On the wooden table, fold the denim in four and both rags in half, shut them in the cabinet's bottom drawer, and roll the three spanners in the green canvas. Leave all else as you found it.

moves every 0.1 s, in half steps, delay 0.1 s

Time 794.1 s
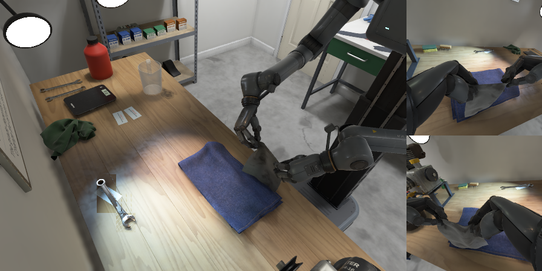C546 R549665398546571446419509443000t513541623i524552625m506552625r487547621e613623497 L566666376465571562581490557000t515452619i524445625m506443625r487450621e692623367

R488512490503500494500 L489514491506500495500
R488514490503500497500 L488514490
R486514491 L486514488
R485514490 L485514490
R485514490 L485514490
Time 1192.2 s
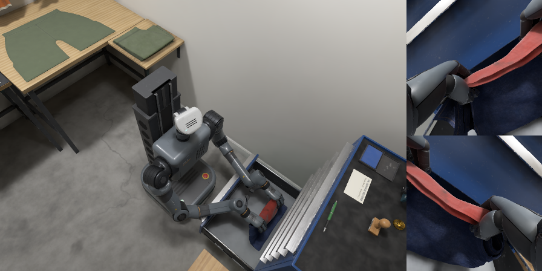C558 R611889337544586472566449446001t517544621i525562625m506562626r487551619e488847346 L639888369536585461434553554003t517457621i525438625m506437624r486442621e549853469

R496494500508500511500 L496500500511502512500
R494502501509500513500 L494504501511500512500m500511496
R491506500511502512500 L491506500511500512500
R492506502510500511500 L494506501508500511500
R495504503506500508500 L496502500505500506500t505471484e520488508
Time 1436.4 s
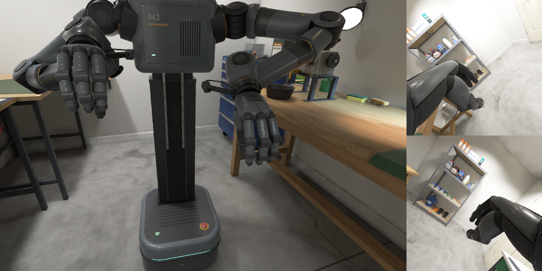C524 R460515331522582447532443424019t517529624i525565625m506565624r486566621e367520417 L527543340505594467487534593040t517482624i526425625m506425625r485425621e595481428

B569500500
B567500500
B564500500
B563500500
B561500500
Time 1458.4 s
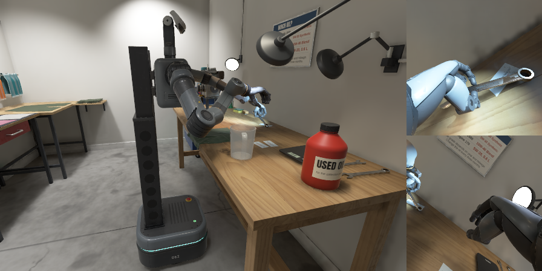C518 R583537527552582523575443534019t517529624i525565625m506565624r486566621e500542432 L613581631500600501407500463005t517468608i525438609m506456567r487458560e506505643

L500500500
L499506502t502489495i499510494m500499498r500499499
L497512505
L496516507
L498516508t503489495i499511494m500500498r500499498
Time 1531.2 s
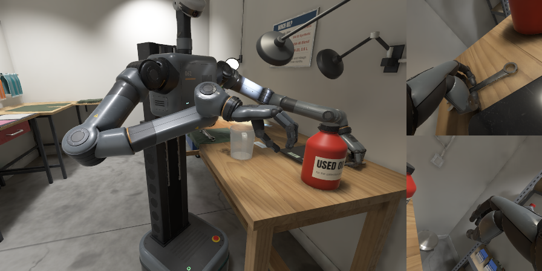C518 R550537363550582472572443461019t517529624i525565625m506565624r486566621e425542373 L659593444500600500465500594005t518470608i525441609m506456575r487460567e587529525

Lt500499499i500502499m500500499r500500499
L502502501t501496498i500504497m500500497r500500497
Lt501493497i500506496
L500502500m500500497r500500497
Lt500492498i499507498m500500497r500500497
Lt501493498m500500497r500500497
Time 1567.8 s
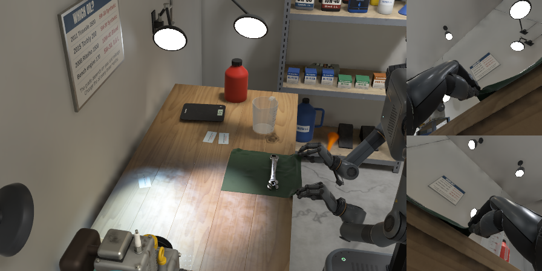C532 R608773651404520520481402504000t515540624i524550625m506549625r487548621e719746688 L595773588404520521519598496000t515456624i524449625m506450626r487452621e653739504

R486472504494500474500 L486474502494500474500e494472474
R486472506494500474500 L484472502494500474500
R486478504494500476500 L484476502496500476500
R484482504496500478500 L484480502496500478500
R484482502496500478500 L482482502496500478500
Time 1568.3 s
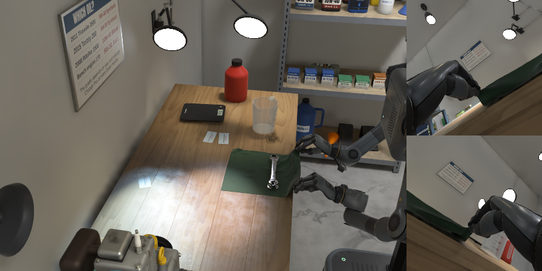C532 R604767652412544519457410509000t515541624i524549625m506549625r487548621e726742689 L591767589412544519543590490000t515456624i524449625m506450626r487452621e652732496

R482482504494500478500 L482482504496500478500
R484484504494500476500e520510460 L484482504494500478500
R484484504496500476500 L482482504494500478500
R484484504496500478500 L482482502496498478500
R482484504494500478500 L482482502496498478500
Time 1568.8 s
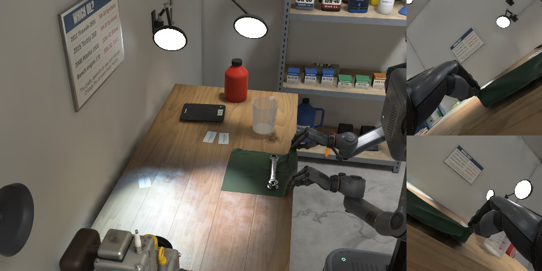C532 R600763653423562516439422513000t515541624i524549625m506549625r487548621e731744680 L586763590423562516560578486000t515456624i524448625m506450626r487452621e651728493

R480486504494500476500 L480486504496500476500e482484496
R478488504496500474500 L476488506494500474500
R474492504496500472500 L474490506494500474500
R474494502494500472500 L474492506494500474500
R476494502494500472500 L474492506494500474500
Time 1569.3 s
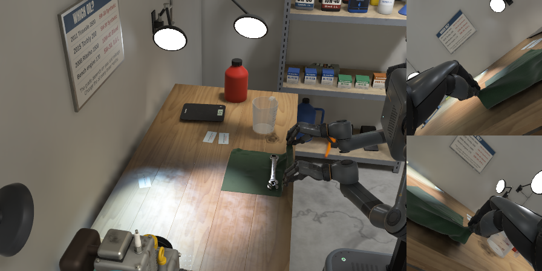C532 R594760655441580512422440517000t515541624i524550625m506550625r487548621e722750674 L580760591442580512578560483000t515456624i524448625m506450626r487452621e645724493

R476494502494500470500 L474490504494500472500
R474492502496498470500 L474490504496500472500
R474492504496498472500 L474492504496498474500
R476496504494500474500 L474498506494498474500e462486514
R476502504494500472500 L476504506494500472500e460482516
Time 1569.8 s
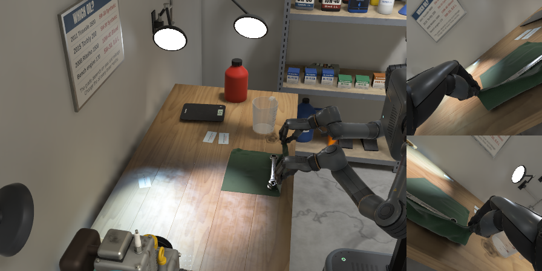C532 R588758656464593508409463519000t515542624i524550625m506550625r487548621e704754677 L574758592464593508591537480000t515456624i524448625m506450626r487452621e636721496

R476506504494500472500 L476506506494500472500
R476506504494500472500 L474506504494500472500
R476504504494500474500 L474506504494500472500
R476504504494500474500 L476506504494500472500
R476506504494500472500 L476506506494500474500
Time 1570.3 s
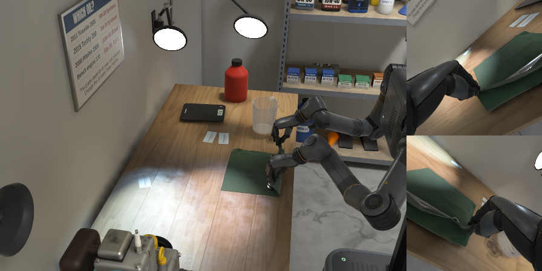C532 R582760657486599503403486521000t515542623i524550625m506550625r487548621e689755676 L569760593487599503597514479000t515456623i524448625m506450626r487452621e629718500

R476506504496500474500 L476506504496500476500
R486502502498500484500 L486504504498500484500
R496500502
hold
hold
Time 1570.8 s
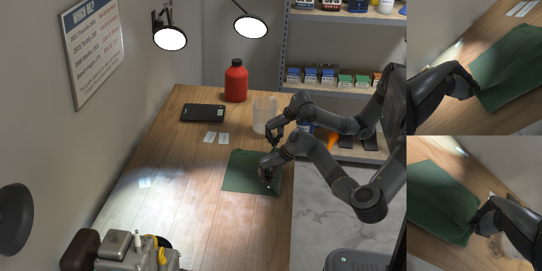C532 R578762658504600499402504521000t515542623i524550625m506550625r487548621e677753675 L565762594504600499598496478000t515456624i524448625m506450626r487452621e623717505

R500500500
hold
hold
R500500498 L500500500
hold
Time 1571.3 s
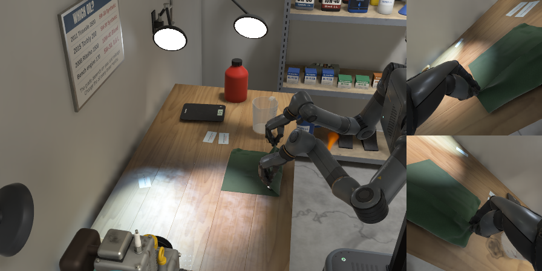C532 R578762658504600499402504521000t515542623i524550625m506550625r487548621e677753675 L565762594504600499598496478000t515456624i524448625m506450626r487452621e623717505

hold
hold
hold
R494504502498498492500 L494504502498500492500
R486508504496498484500 L488510502496498484500
R480510504496500480500 L482512504496498480500
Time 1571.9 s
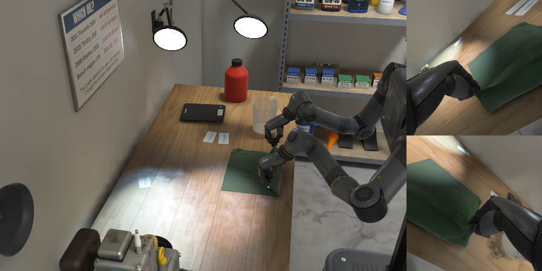C532 R577762658509600498403509520000t515542623i524550625m506550625r487548621e673752675 L564762595509600498597491479000t515456624i524448625m506450626r487452621e621717507

R480512504496500480500 L482514504496500480500
R482510504496500480500 L484512502496500480500
R484510504496500482500 L486510502496500480500
R486514502496500482500 L488512502496500480500
R488518502496500480500 L490514502496500482500
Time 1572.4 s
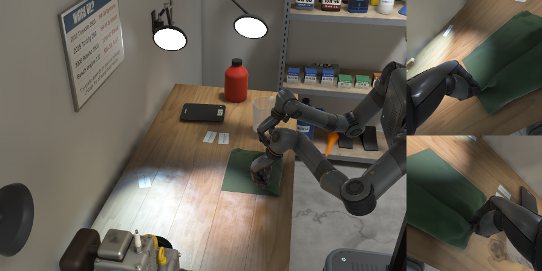C532 R573766659526597494406526520000t515543623i524551625m506550626r487548621e664749674 L561766595526596494594473480000t515456624i524448625m506450626r487452621e617716512

R490520502496500480500e470482512 L492516502496500482500
R490518502496500482500e472478522 L492516502496500480500
R490518502496500482500e472480512 L492516502496500480500
R492518502496500482500 L492514502496500482500
R496512500498500488500 L496510502
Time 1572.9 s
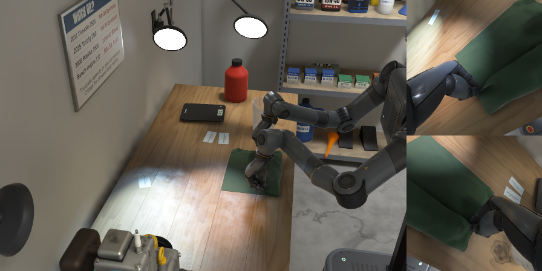C532 R571771660545589490413546518000t515543623i524551625m506550626r487548621e654744675 L559770596545589490587454481000t515456624i524448625m506450626r487452621e612715521

R498502500 L498502500
hold
hold
hold
hold
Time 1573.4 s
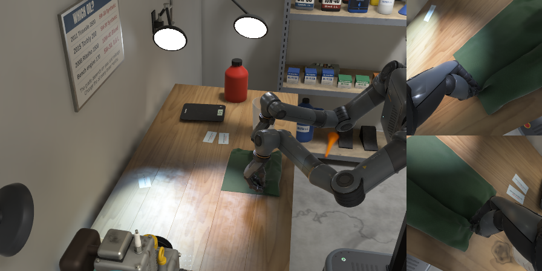C532 R571772660546588490414547518000t515543623i524551625m506551626r487548621e654743675 L558770596546588490586453481000t515456624i524448625m506450626r487452621e611715521

R498500500500500502500t506531484i498479490m500489494r500502500 L498500500t506468483i498521490m500510494r500498500
R496500500500500504500t504512494i500494497m500501497r499510501 L496500500500500504500t503488493i500506496m500498497r499492501
R496500502500500506500t502489500i501512500m500511498r499515500 L496500500500500506500t502512499i501488499m500488499r498479502
R496500502502500506500t502480500i502518500m500516499r498517500 L496502500500500504500t502518500i502482500m500484499r499484500
R496500500502500504500t502476501i502519499m500515499r499511499 L494500502502500504500t502524501i502482499m500485499r499491499
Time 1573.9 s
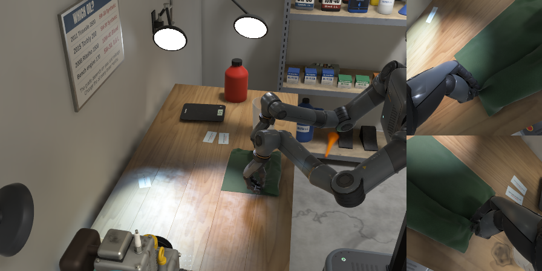C532 R570772660543590491412544519006t517537623i525559625m506559624r486561621e655744676 L557771596543590490588456481006t517463622i525440624m506440625r486436622e612716521

R494500500500500504500t501484501m500512501r499509500 L496500502502500506500t500516501i501487500m500489500r499494499
R494500500500500506500t500495500i500504499m500506500 L496500500502500506500t500507500i500496500m500495500
R496500502502500506500 L496500500500500506500t499500500
R496500502502500506500i500498500 L496500502500500506500t500499500i500502500
Rm500499500 L496500502502500504500
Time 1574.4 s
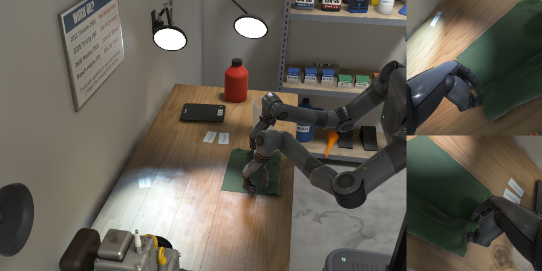C532 R568772660539592492410540519031t517523623i526571624m506571624r485570621e655744676 L556771596539592491590460481032t517477623i526429625m506430625r485430621e612716520

R496500500500500504500 L494500500502500504500i500501500
R494500500500500506500 L494500500500500506500
R496500500502500506500 L496500500500500506500
R496496502502500506500t500497500i500504500m500504500r500505500 L496498500502500506500t500503500i500497500m500497500r500496500e500494494
R496486502502500508500t500496500i500505500m500505500r499506500 L496486502502500508500t500505500i500495500m500495500r499494500
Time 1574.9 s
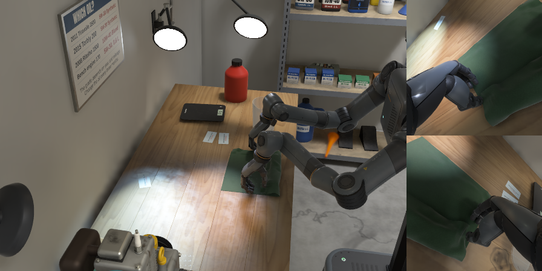C532 R567772660534594492408535519030t517523623i526570624m506570624r485570621e656744676 L554771596534594492592465480031t517477623i526430625m506430625r485430621e613716520

R496474502502500510500 L496472502502500510500
R498466500502500512500 L498466500502500510500
R496464500502500512500 L498466500502500512500
R496466502502500510500 L496468500502498512500
R496466502502500510500 L496468502502500510500
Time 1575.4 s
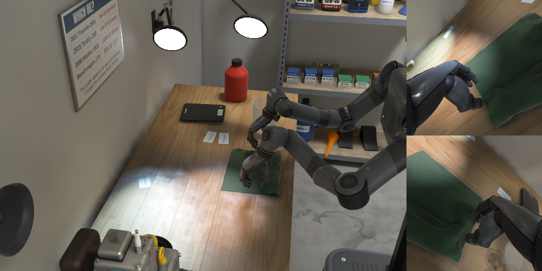C532 R565763661524597494405525520039t517519623i526575624m506575624r485576621e657745677 L553763597524597494595476480040t517482623i526425625m506425625r485424621e613714516

R496466502502500512500 L496468502502500510500
R496470500502500510500 L496470500502500510500
R498482500502500506500 L498480500502500506500
R500492500
R500500500
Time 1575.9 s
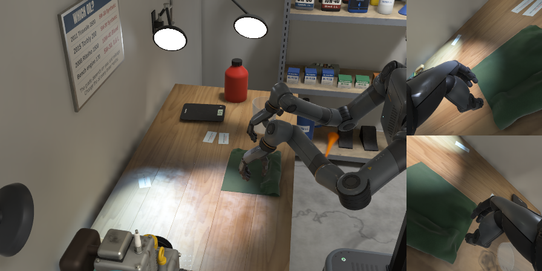C532 R564757661517598496404517520039t517519623i526575624m506575624r485576621e657744678 L552757597517598496596482480040t517482623i526425625m506425625r485424621e613712515

hold
R498502500t500502500i500498500m500498500r500497500 L498502500500500502500t500497500i500503500m500503500r500504500
R484508500500500504500t500503500i500499500m500499500r500496500 L484508502500500504500t500496500i500502500m500501500
R468514502502500508500t501514498i499493499m500497499 L468516506502500508500t501486498i499508499m500504499
R460518504502502510500t500502500i500498500m500498500 L458520508502500510500t500499500i500501500m500501500
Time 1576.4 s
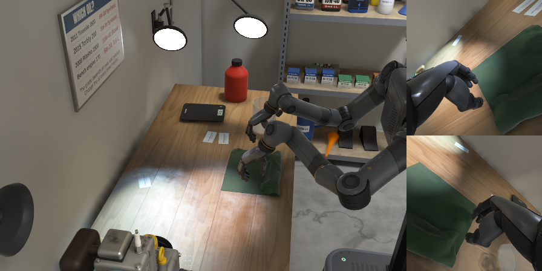C532 R561759661514599497403515520033t517523623i526573624m506573624r485572621e656744678 L548759598514599497597485479033t517477623i526428625m506427624r485428621e613713516

R460520504502502510500t500509499i500495500m500497500 L456520506502500510500t501491498i500506499m500504499
R460520502502500510500t499495501i500501501m500500501 L460518506502500510500t500505501i500498500m500501500
R460518502502500510500t500504500i500498500m500499500 L460518506502500510500
R462518502502500510500t500495501i500502500 L460518506502500510500
R462518502502500510500 L458520506502500510500m500500501
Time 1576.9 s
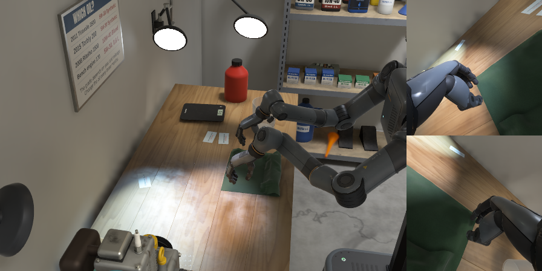C532 R550764662507600499402507521027t517527623i526569624m506571624r485572621e654743677 L538763600507600498598493479031t517476623i526429624m506429624r485428621e612715520

R460518502502500510500 L460520506502500510500e492502518
R464518504500502508500 L462518506502500510500
R478512502500502506500 L476510504
hold
hold
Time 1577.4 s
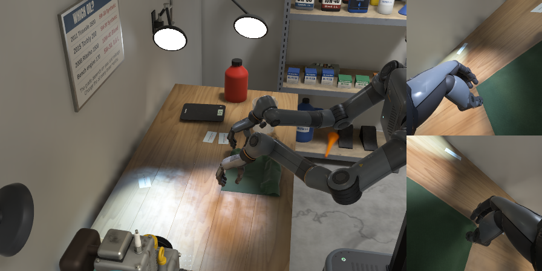C532 R542768663500600500402500522031t517523623i526571624m506571624r485572621e651741676 L529768601500600499598500479032t517478623i526429624m506429625r485428621e610716525

hold
hold
hold
R496510506 L496512502
R494520510500498500500 L494522502502502500500
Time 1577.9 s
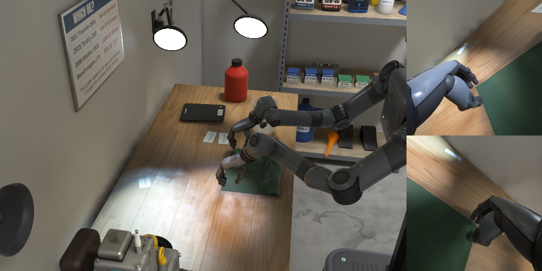C532 R542768663500600500402500522031t517523623i526571624m506571624r485572621e651741676 L529768601500600500598500479032t517478623i526429624m506429625r485428621e610716525

R494526512 L494526504
R494524512 L494524504
R496514508 L496516504
hold
hold
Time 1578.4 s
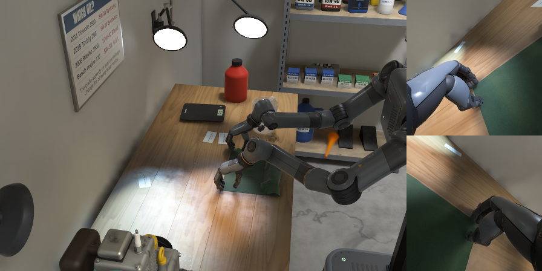C532 R540773665500600500402500521031t517523623i526571624m506571624r485572621e651741676 L527774602500600500598500478032t517478623i526429624m506429625r485428621e611718527

L502498500
hold
hold
R502500500
L502498500
hold
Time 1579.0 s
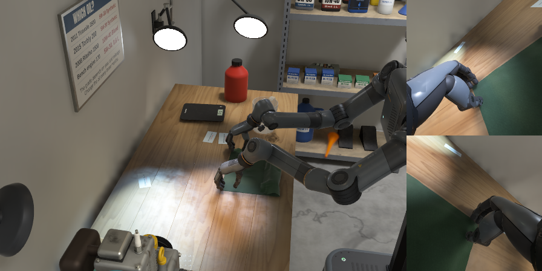C532 R540773665500600500402500521031t517523623i526571624m506571624r485572621e651741676 L527773602500600500598500478032t517478623i526429624m506429625r485428621e611718527

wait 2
R500502500 L500502500
R500504500 L500504500
R502506500 L500506500
R500508500 L500508500
R500508500 L500508500
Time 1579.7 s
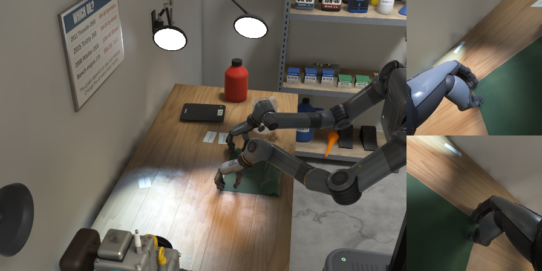C532 R541774665500600500402500521031t517523623i526571624m506571624r485572621e651741676 L527774602500600500598500478032t517478623i526429624m506429625r485428621e611718527

R500506500 L500508500
R500506500 L500508500
R500508500 L500508500
R500508500 L502508500
R502510500t500499500m500501501 L502510500m500499500
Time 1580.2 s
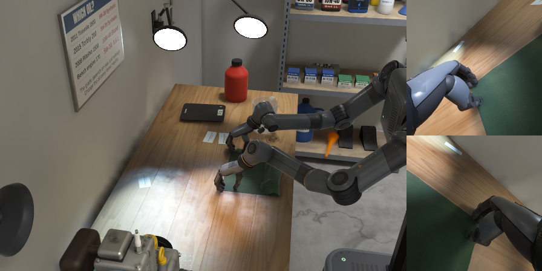C532 R540776666500600500402500521031t517523623i526571624m506571624r485572621e651741676 L527776602499600501598501478032t517478623i526429624m506429625r485428621e611719528

R500510500500500498500i500500501
R500510500
Lt500500501
hold
Li500500501
Lt500501500
L498512498
Rt500502500i500498500m500499500r500495500 Lt500499500i500502500m500502500r500502500
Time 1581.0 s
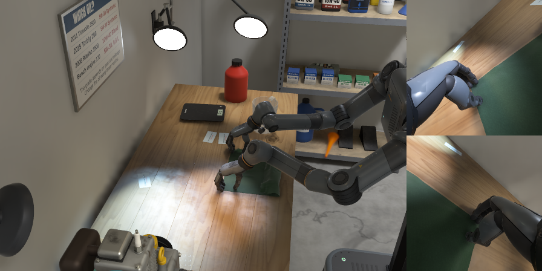C532 R541776665499600500402499521031t517523623i526571625m506571624r485572621e652742676 L527776602499600501598501478031t516477624i526429625m506429625r485428621e611719528

R502512500t500506499i500495499m500498500r501493500 L502510498
R504512498t501512497i499492498m500497499 Lt501497500i500503500m500501500r500505500
Rt501518495i499488497m500495498r500496500 L502512498t501490498i499507498m500502499r501507500
R504510500t502521493i499488496m500493498 L502512498t502482495i499511497m500505498
R504510500t501515495r500498500 L502510496t502479494i499512497m500506498
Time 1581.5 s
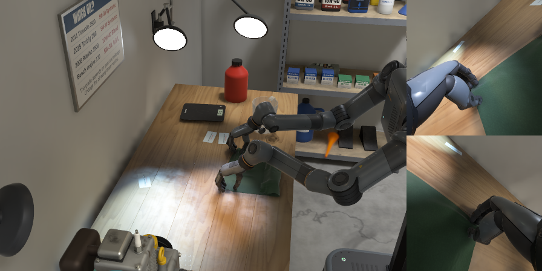C532 R541776665499600500402499521011t518536620i525561623m506566623r486565621e652742676 L528776602499600501598501478024t516473623i525434624m506431624r486434621e611719528

Rt501512496i499493498m500495499r500497500 L502510496t503477492i499512497m500507498
R504508500t501506499m500497501r500497500 Lt502486495m500505499r500502500
Rr500497500 L504506498t501490496i499507498m500505500r500503500
R504510500i499494499m500498501r500497500 L504508498t501493498i499507498m500503500r500504500
R504512500t500504499m500498500r500496500 L504510498r500504500
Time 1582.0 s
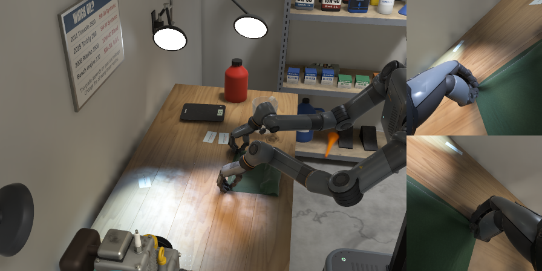C532 R542776665499600500402499521000t518544619i525559622m506560622r486561621e652742676 L529776602499600501598501478000t518456618i525442622m506440622r486438621e612720527

Rt500502500i500494500 Lt501495499i499507499r500503500
R506512500t500504499i499494499r500497500 L504512498m500502500r500503499
Rt500503500 L504512498t501496499
R506514500t501507498i499493498m500498500r500498500 L504512498t501492497i499509497m500503500r500502500
L504512498t501493497r500502500
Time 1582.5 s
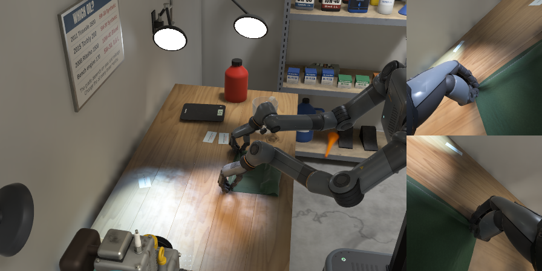C532 R542776665499600500402499521000t518543620i524558623m506558622r487557621e653743676 L529776602499600501598502478000t518456620i524442624m506441623r487443621e612720526

R506514500t502513494i499489496m500496499 L504512498t502488495i499511496m500504499
Ri499488496m500496499r500499500 L504512498
R506512500t502518492i499485495m500495499 L504512496t503481491i499515494m500506498r500501500
Rt502518491i499485494m500495498r500499500 L504512496t503481491i499516494
Rt503523488i499482492m500493497r500498500 L506512496t504478488i498518492m500507497r500501500
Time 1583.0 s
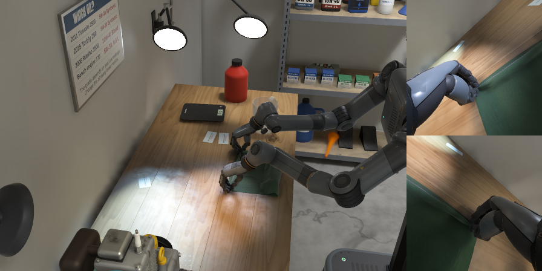C532 R543776665499600500402499521000t517544620i524557624m506556623r487555621e654743676 L530776602499600501598502478000t517455620i525442624m506443623r487445621e612720526

R504514502t504524487i498481492m500492497 Lt504477488i498519492r500501500
R506512502 Li498520492m500507497r500501500
Rt504524487i498480492 Lt504476487r500501500
Rt504525487i498480491m500492497r500498500 Lm500508497r500501500
Ri498479491 Li498521491r500502500
R502514502m500491496 Lm500509497
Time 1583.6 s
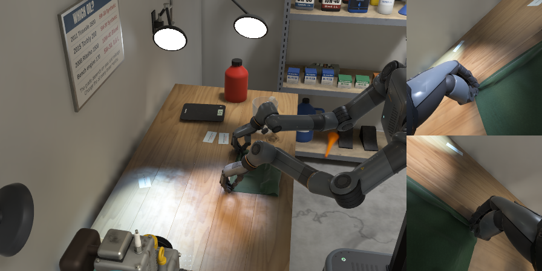C532 R544776664499600500402499521000t517545620i524557624m506555623r487552621e654743676 L530776602499600501598502478000t517455620i524443624m506443623r487447621e613720525

Rt504526486 Lt504475487
Rr500499500
Ri498479490 Lm500509496
R502510502 L502510498498498496500t505474486i498522491r500501500
R504504500502500496500 L504502496
R504496500 L504496496i498522490
R506490500500502496500 L502488496496500496500t505473485i498522489m500510495r500501500
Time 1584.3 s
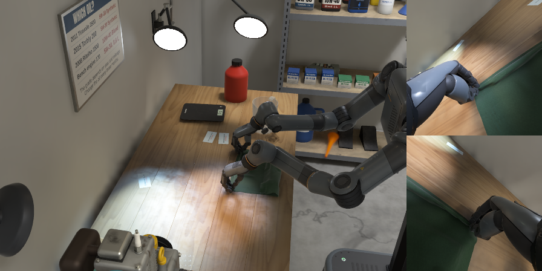C532 R544776664500600500402500521000t517545620i524556625m506555623r487551621e654743676 L531776601500600501598500479000t517455621i524443625m506444624r487449621e612720525

R508484500500502498500 L504482498498500498500
R508482500502500502500 L508480498500500502500
R510484500502500504500 L510484496500500504500
R510484500502500504500 L510484496500500504500
R510482500500500504500 L510484496500498504500
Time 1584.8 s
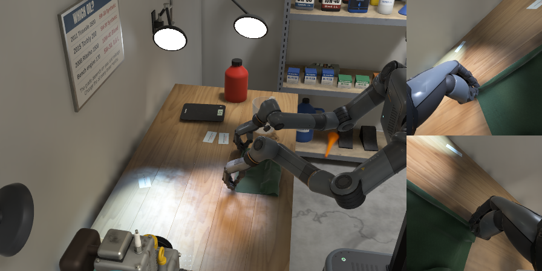C532 R546771664499600501402498521000t517545620i524557625m506555623r487551621e656744677 L533771601499600500598501479000t517454621i524443625m506444624r487449621e613719523

R510484500500500504500 L510484498500500506500i498523490
R512484500502500506500 L512482498502500506500m500510496
R516484498502500506500 L514482496502500506500
R516482498502500506500 L516482494502500506500r500501500
R516484498502500508500 L516484496502500508500t505472485i498523489m500510495
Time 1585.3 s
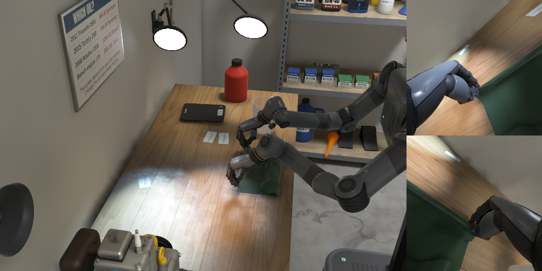C532 R549767664494600502402494521000t517545620i524557625m506555623r487551621e659746677 L536767600494600501598506479000t517455621i524443625m506445624r487449621e614719519

R516484498502500508500 L516484496500500508500
R518484500502500508500 L516484494500500508500
R520484498502500508500 L518484494502500508500
R524484498502500508500 L524484494502500508500
R526486496502500510500 L526486492502500510500i498524489e514498476
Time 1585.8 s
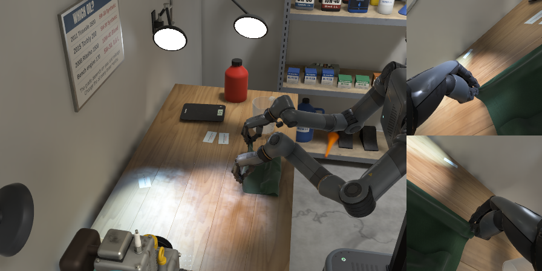C532 R554762663486599504403486521000t517545620i524557625m506555623r487551621e664748678 L540762599486599503597514479000t517454621i524443625m506445624r487450621e618720515

R528488498502500510500 L528486492502500510500
R528486498502500510500 L528488492502500510500
R528486496502500510500 L528488492502500510500
R522490498502502508500 L522490492500500508500
R512496500
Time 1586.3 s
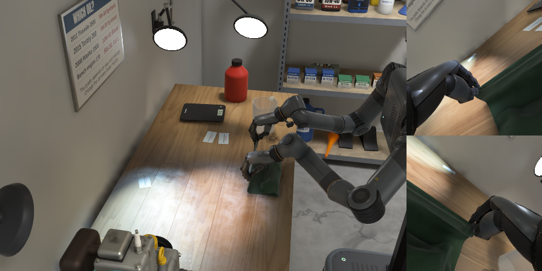C532 R561758661477597505405476520000t517545620i524557625m506555623r487551621e673751679 L548758597477597505595524480000t517454621i524443625m506445624r487450621e622720508

hold
hold
hold
L500500498r500501500
hold
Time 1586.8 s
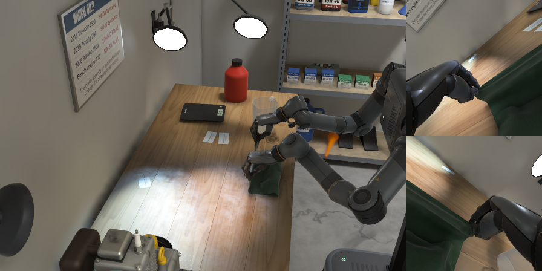C532 R562758661476597506405475521000t517545620i524557625m506555623r487551621e675752679 L548758597476597505595524480000t517454621i524443626m506445624r487450621e623720508

hold
hold
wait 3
R512500500502500506500 L510502496502498506500
R524500498502500510500 L522502494502498510500
R530500496502500512500 L530502492502500512500
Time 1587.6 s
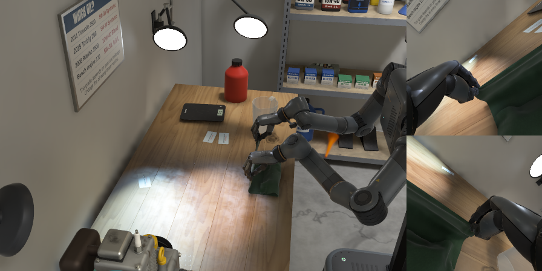C532 R564758660473596506406472521000t517545620i524557625m506555623r487551621e678753679 L550758597472596506594528481000t517454621i524443626m506445624r487451621e625722506

R528500496502500512500 L530500492502500512500
R526502496504500512500 L528502494502500512500
R526502496504500512500 L526504494502500512500
R528502494502500512500 L526504494502500512500
R528502494502500512500 L528502494502500512500e520502486
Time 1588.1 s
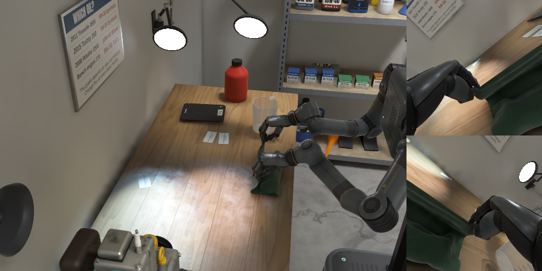C532 R570758659463592509410462519000t517545620i524557625m506555623r487551621e687754679 L557758595463593508591538481000t517454621i524442626m506445624r487451621e630724503

R528504496502500512500 L526504496502500512500
R526510496502500510500 L524508496502500510500
R522512496502500510500 L524512494502500508500
R522510496502500510500 L524512494502500508500
R524510496502500508500 L524510494502500510500
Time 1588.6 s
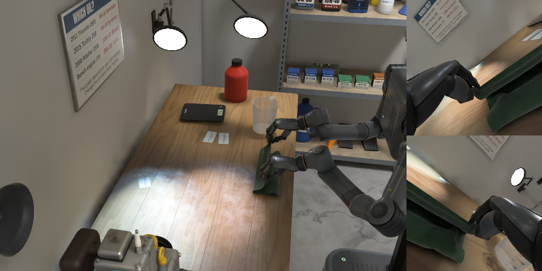C532 R577759657454588510414453518000t517545620i524556625m506555623r487551621e699755677 L564759594454588510586547482000t517454621i524442626m506445624r487451621e636726500

R524510496502500508500e538496500 L524510496502500510500
R524512496502500510500 L524512496502500508500
R524512496502500510500 L524512496502500508500
R522510496502500510500 L522510494502500510500
R522510496502500510500 L522510494502500510500
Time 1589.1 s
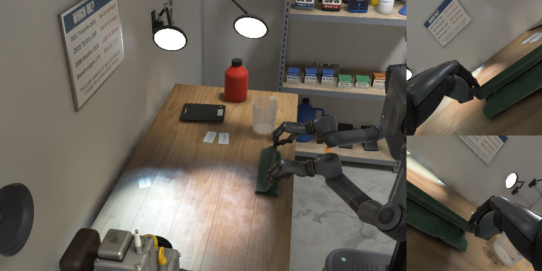C532 R583761656446584512418445517000t517545620i524556625m506556624r487551621e710754676 L570761593447584511582555483000t517454621i524442626m506445624r487451621e642728498

R520512498502500510500 L520512494502500510500
R520512498502500510500 L520512496502500510500
R520512498502502510500 L522512496502500510500
R522510498502502510500 L522510494502500510500m500511495
R522510498502500512500 L520512494502500510500
